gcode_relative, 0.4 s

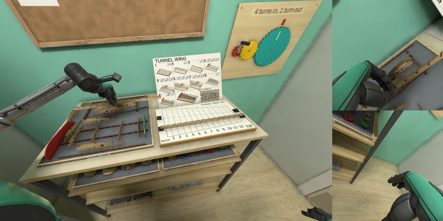R 301 -432 711, 0 0 -100, 100 0 0, 96, tips 15 -12 123, 21 106 124, 4 106 125, -13 107 122, -28 104 102. L 524 415 974, 9 4 -100, -90 -42 -10, 0, tips 15 -40 125, 23 -55 125, 6 -54 125, -10 -43 56, -22 -42 51. Base. Head 15 30. Camera 155 24 1280, 74 23 -63, 26 -96 -4

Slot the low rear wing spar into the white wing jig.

T2 G91 G1 X21.9 Y-94.6 Z1.4 A-0.1 B0.1 C-1.8 S0.0
